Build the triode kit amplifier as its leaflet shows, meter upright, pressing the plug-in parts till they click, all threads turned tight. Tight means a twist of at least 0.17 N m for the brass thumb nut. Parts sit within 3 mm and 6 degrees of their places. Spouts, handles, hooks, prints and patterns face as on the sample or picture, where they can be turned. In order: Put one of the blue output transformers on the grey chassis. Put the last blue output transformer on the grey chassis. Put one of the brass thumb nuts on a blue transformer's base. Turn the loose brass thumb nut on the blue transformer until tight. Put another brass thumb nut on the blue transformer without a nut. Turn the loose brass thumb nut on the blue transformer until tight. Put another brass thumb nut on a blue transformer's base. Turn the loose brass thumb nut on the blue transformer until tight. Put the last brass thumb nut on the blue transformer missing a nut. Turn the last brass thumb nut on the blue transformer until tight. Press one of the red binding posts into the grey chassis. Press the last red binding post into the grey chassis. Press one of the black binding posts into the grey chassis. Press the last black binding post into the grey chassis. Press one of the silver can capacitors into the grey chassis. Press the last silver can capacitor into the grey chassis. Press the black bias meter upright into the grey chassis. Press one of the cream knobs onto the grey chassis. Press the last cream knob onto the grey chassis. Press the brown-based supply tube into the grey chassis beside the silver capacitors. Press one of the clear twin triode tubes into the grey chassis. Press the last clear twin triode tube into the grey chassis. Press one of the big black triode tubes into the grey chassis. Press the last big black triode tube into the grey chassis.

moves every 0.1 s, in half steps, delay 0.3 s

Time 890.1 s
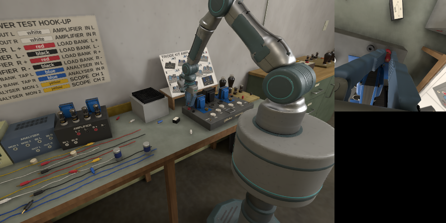C529 R527636501496600506447493585012e561493453

R500508500
R501504497
hold
R501498497
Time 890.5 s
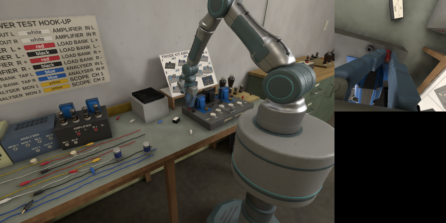C529 R526638501497600506447493585012e560494453

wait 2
R501502497
R501508497
R501516497
R501522497
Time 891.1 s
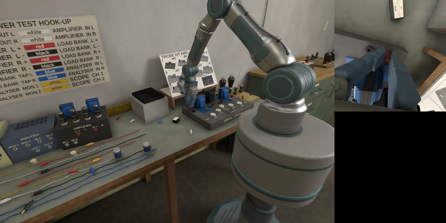C529 R526638501496600506447493585012e560495454

R501530497
R501536497
R501536497
hold
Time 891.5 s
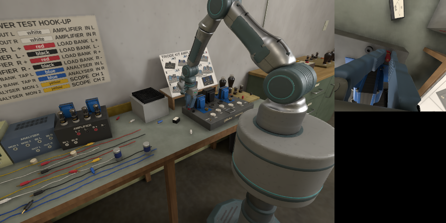C529 R526639501496600506447493585012e559496454

hold
R501520497
R501506497
R501500497
R501494497
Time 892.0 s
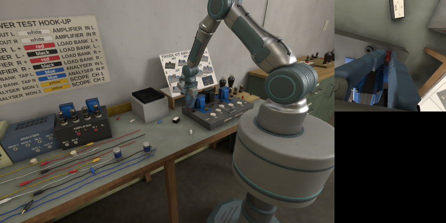C529 R527639501496600506447493584012e559496455

hold
hold
R501494497503498501511
hold
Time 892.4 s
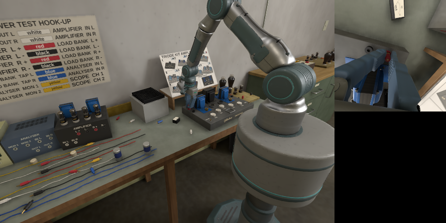C529 R527639501497600505447494585012e560495454

hold
R502496496500500500500
R502490496
R502478499
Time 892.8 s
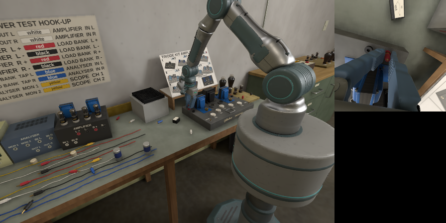C529 R526639501496600506446493584023e560495454

R500458500
R500438500
R508422502500498500500
R523410506500492500500
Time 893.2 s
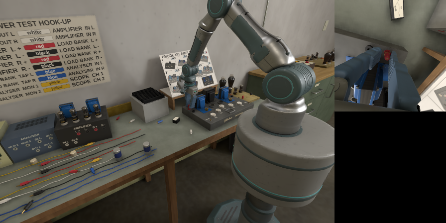C529 R526637501497600506446493584023e560494453

R544414516499482498500
R568428527499472498500
R584450533499466498500
R594468536499462498500
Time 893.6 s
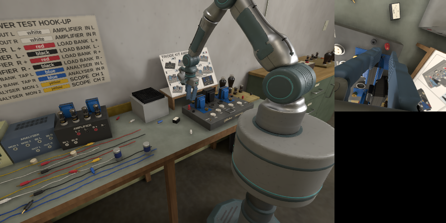C529 R528622502496600506444493583023e566485447

R598480538499460498503
R598490538498460497500
R599496537499460496500
R599502537501460497500
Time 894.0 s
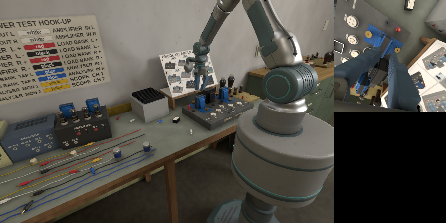C529 R545610509495600504426494567023e578479445

R599504537501458497500
R599506537499458496500
R599506537499460496500
R599504537501460497500
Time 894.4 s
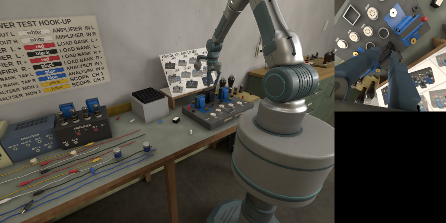C529 R566609518495600502409495542026e588480450

R599504537501460497500
R599506537502460496500
R599510537502460496500
R598512535502460496500
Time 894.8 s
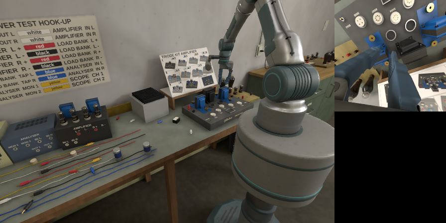C529 R587611527496600500401496513026e598483456

R597518537501460497500
R595526535501460497500
R590538534502464496500
R580548531502468496500
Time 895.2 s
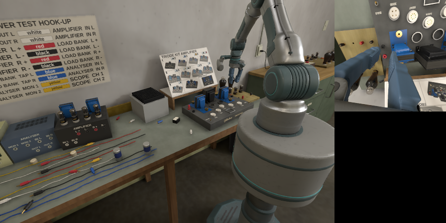C529 R609613536497600500402497483026e608489462

R566558523501472497500
R550568517501478497500
R531570511503486498500
R515564504
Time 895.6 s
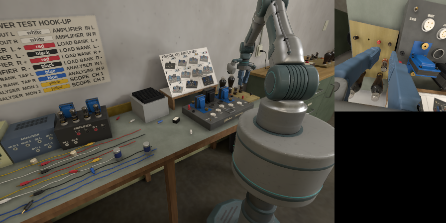C529 R628622544499600499410499457026e617499469

R504550499
R501536497
R499520498500500500500
hold
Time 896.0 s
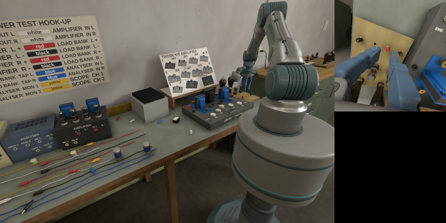C529 R636637547499600500415499447026e622509476

hold
R499496496
hold
R498500497
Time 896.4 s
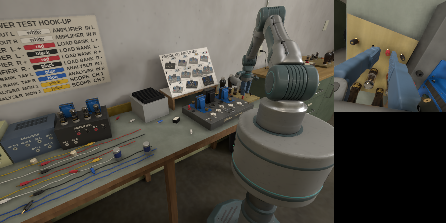C529 R636642547499600500415499447026e623513478

R493504497
R493510497
R496518498
R499524498
R499526498
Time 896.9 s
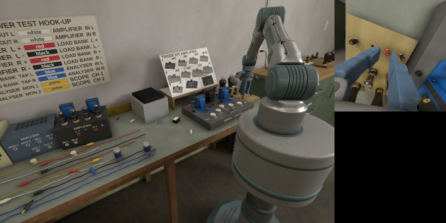C529 R635643547499600500415499447026e622513478

R502522499
R504516499
R507506500
hold
